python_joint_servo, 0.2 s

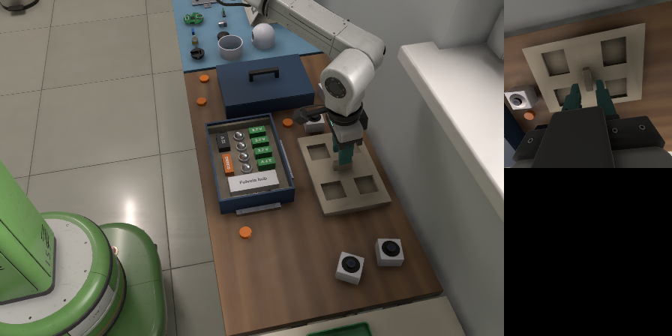R joints -47 51 104 92 -45 -76 -52, 735 -95 72, 11 -1 -99, -4 -100 0, 28. Torso joints 598. Base. Camera 404 -672 832, 13 61 -78, 97 -24 -2
arm.servo_j([-0.827, 0.895, 1.820, 1.611, -0.787, -1.332, -0.910])
arm.gripper.move(0.028)
torso.move(0.598)
base.move(0.000, 0.000, 0.000)

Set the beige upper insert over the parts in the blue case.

arm.servo_j([-0.814, 0.887, 1.813, 1.575, -0.785, -1.315, -0.894])
